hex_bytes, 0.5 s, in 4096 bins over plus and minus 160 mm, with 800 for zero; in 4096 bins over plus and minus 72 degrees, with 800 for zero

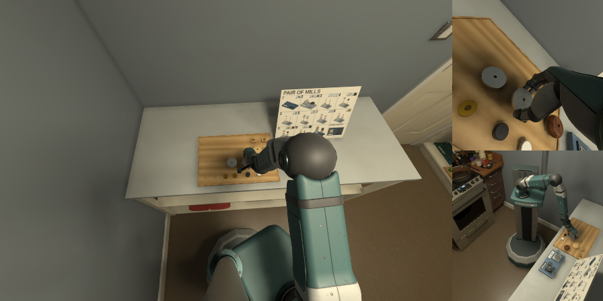R 116 837 381, 0 100 0, -10 0 99, 48, tips 15 14 125, 24 76 126, 6 77 125. Base. Head 62 62. Camera 885, 0 88 47, 100 0 0

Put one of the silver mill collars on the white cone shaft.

3B17B34B87F98028FCA918008008008008008008007F47FC800800800800800
